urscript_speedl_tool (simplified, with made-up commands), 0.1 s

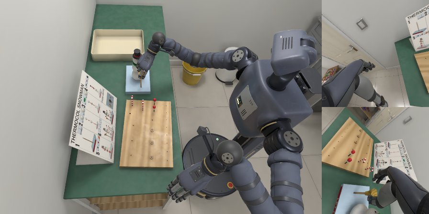R -32 910 819, -24 96 13, -39 3 -92, 42, tips 15 18 125, 24 75 126, 6 75 125, -10 40 66, -21 39 60. L 139 740 170, 0 100 0, 88 0 48, 96, tips 15 12 123, 21 -106 124, 4 -106 125, -13 -107 122, -28 -104 102. Base. Camera 1090, 6 84 54, 100 -7 0

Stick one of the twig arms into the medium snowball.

right: speedl(in_tool([0.163, 0.149, -0.007, -0.02, 0.29, 0.07]), a=5)
right: rq_move(156)
right: set_thumb([0.000, 0.000, 0.000])
right: set_index([0.000, 0.000, 0.000])
right: set_middle([0.000, 0.000, 0.000])
right: set_ring([0.000, 0.000, 0.000])
right: set_little([-0.003, 0.011, 0.000])
left: speedl(in_tool([0.000, 0.000, 0.000, 0.00, 0.00, 0.00]), a=5)
left: rq_move(0)
left: set_thumb([0.000, 0.000, 0.000])
left: set_index([0.000, 0.000, 0.000])
left: set_middle([0.000, 0.000, 0.000])
left: set_ring([0.000, 0.000, 0.000])
left: set_little([0.000, 0.000, 0.000])
set_base([0.000, 0.000, 0.00])
